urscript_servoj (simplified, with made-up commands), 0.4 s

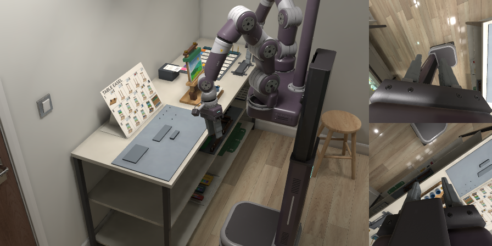R joints 47 -5 43 111 14 39 144, 256 -346 1154, 1 21 -98, 38 91 20, 50. L joints 47 10 18 128 -27 33 -142, 191 411 1160, -25 9 -96, 84 -47 -27, 40. Torso joints 905. Base. Camera -240 1688 2112, 34 -76 -56, -91 -41 0
right: servoj([0.8122, -0.0799, 0.7552, 1.9378, 0.2409, 0.6858, 2.5171])
right: rq_move(119)
left: servoj([0.8213, 0.1755, 0.3180, 2.2304, -0.4708, 0.5772, -2.4841])
left: rq_move(146)
set_torso([0.905])
set_base([0.000, 0.000, 0.0000])

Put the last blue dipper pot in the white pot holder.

halt
